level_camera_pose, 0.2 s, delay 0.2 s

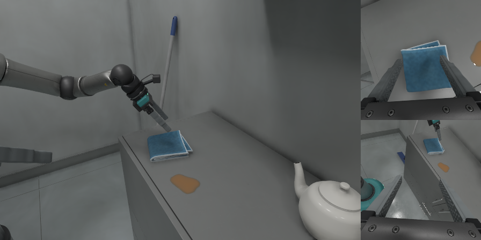R -246 212 266, 20 64 74, 98 -17 -11, 80. L -53 397 714, 59 81 9, 17 -1 -99, 80. Camera 1364, 0 48 88, 100 0 0
R439553317520564574598483489080 L487599428559581509517499401080

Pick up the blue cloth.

R439553317519564575598483489080 L489612427552584512523500403080
